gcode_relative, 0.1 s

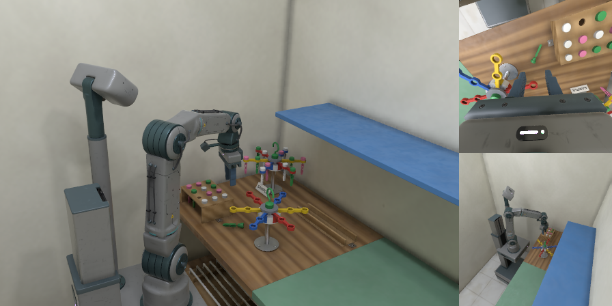R 383 200 214, 8 1 -100, 14 99 3, 38. Base. Camera -287 -1035 934, 43 81 -40, 89 -46 3

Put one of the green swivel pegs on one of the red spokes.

G91 G1 X1.8 Y2.6 Z-17.6 A0.3 B0.7 C-3.5 S38.0
